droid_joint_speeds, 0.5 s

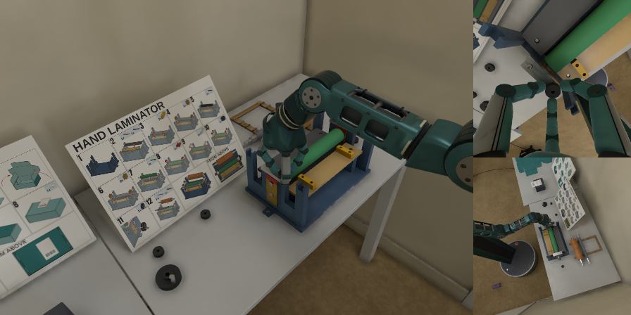R joints -37 21 79 8 -61 166, 461 301 153, 0 -1 -100, -66 -75 0, 29, tips 0 -21 150, 20 12 151, -20 12 151. Torso joints 828. Base. Camera -72 472 695, 75 -9 -66, -18 -98 -7

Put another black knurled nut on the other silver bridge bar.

[0.34, 0.04, 0.18, 0.30, -0.59, -1.18, 0.75, 0.000, -0.009, 0.004, 0.005, 0.003, 0.004, -0.006, 0.002, 0.002, 0.000, 0.000, 0.000, 0.000]
